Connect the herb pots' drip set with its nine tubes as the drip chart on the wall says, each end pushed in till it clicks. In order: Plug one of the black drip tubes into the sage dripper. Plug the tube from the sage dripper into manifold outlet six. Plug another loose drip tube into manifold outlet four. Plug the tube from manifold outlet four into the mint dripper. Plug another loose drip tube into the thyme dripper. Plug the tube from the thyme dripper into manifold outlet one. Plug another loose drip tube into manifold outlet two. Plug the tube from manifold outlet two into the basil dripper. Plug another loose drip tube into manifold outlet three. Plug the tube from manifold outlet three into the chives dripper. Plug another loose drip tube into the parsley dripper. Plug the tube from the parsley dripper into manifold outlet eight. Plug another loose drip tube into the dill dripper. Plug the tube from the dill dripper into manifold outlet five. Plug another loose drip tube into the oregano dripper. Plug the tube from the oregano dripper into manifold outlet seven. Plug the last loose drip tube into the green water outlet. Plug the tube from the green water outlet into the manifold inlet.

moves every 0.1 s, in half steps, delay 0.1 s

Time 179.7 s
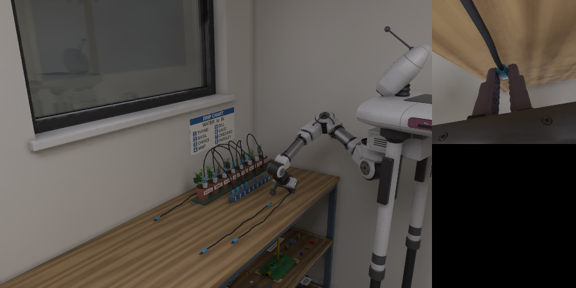C516 R592686669545573552425500566013e633599682

R501450533478534524500
R502446539477538530500
R502450549476540536500e603488510
R502458557478542536500
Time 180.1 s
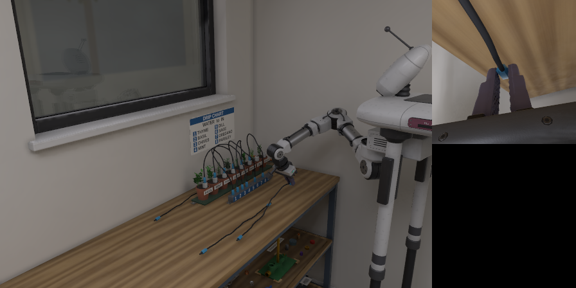C516 R592675676539588527444500583013e655595685

R502470564481542537500
R502482568484542537500
R504488574486540541500
R502490575489540541500e584528499
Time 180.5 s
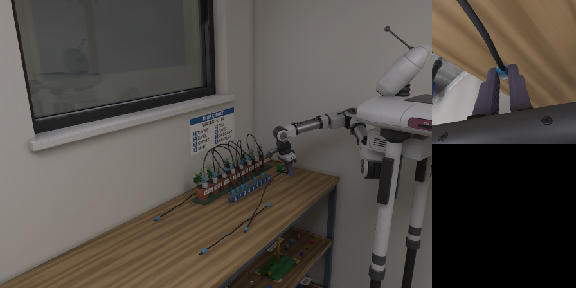C516 R593670687523597508467500594013e669598686

R502490575494542542500
R502492575497542543500
R502492575500542543500
R503492577502540542500e570534487
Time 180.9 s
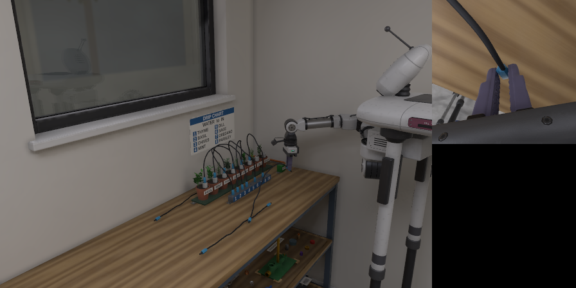C516 R593668702494600500496500600013e685604686

R502490575506540542500
R504490574508542540500
R503492573511542541500
R502492575515540540500
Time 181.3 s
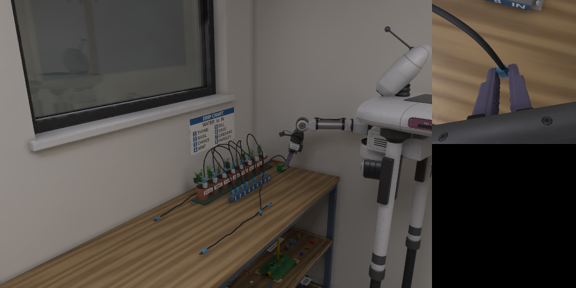C516 R594666718467594508525500597013e698611683

R499492575518540538500e544526483
R496492573518538534500e530518487
R483494569516532528500e503516501
R467496570514524522500e482520512
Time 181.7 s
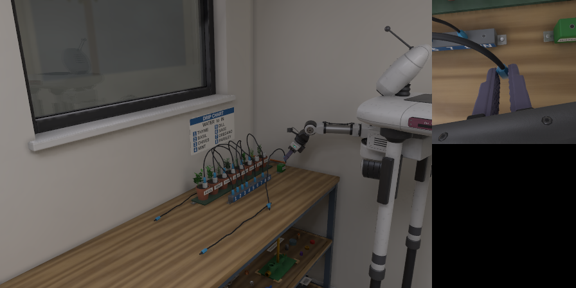C516 R593664733449581530551500586013e707617680

R447498569511516512500e450512526
R435500568506510506500e433512533
R422498564502504503500e413508536
R418498564e408510532
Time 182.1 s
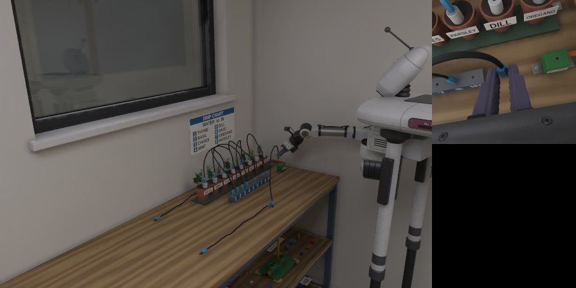C516 R582664749446572543562500578013e694620686

R418502564e397510530
R420500563e396508524
R427500556e403508517
R437498547
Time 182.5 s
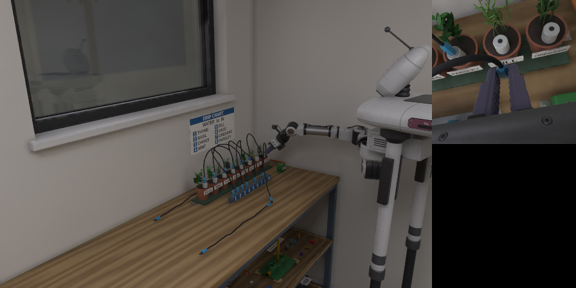C516 R568664760445572542562501579013e679622690

R453498534
R468500521
R485500510
hold
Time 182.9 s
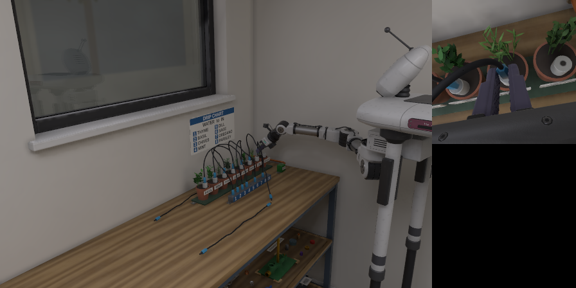C516 R558665768446572543562500579013e664624692

hold
hold
hold
hold
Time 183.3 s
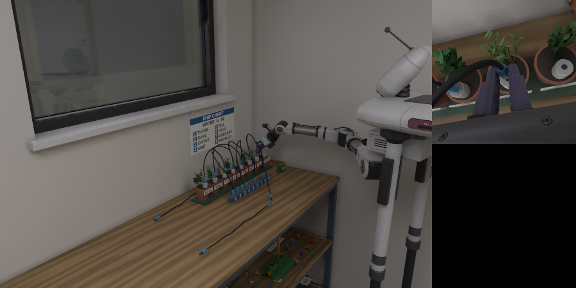C516 R557664768446572543562500579013e664624692

R500502500
R498508501501500502500
R498516501
R500522500501500502500
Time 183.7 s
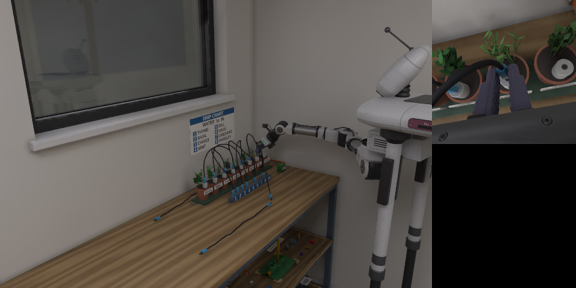C516 R557665768445572543562500579013e664625692

R500522500
R500522500
R500526500
R498532501
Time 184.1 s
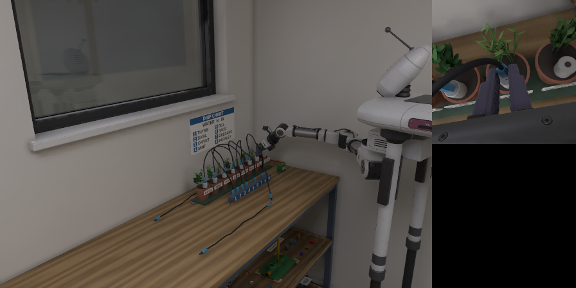C516 R557668768444571544562500579013e665627692

R498536501
R498538501
R498544501
R497548502
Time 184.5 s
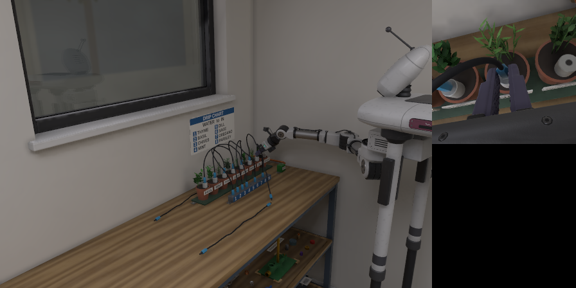C516 R558669768443569545562500579013e666629692

R497550502
R497552502
R497548502
R497552502
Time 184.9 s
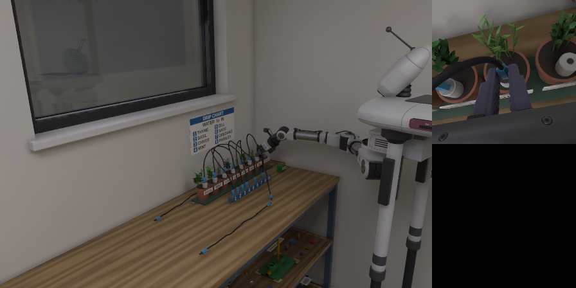C516 R558670768443569545562500579013e666630692

R497554502
R497556502
hold
hold
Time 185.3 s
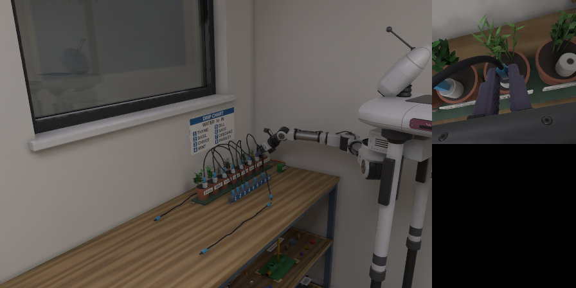C516 R558670768442568546562500579013e666630692

R497558502
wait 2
R497542502
R498528501
R498516501
R498508501
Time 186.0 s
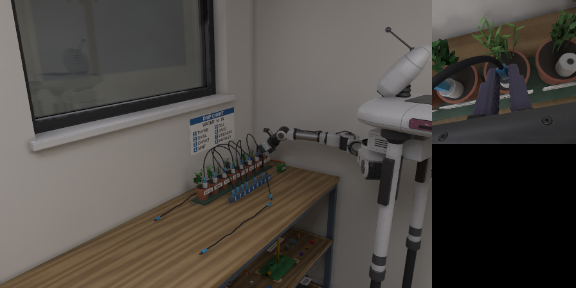C516 R557670768443569545562500579013e666630692

R498506501
hold
hold
R498500501
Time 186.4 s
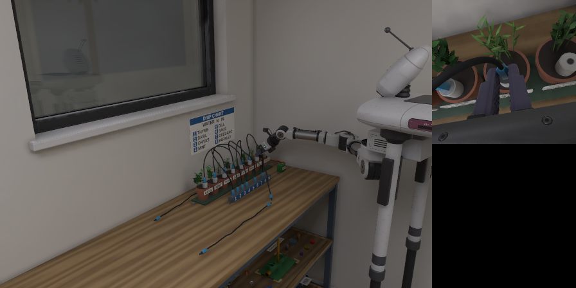C516 R557670768444571544562500579013e665629692

R498494501
hold
hold
R500498500
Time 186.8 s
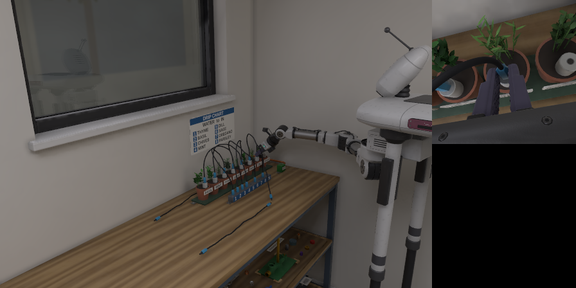C516 R557670768445572543562500579013e665629692

hold
hold
hold
R500500500
hold
hold
hold
R500500500500500500513
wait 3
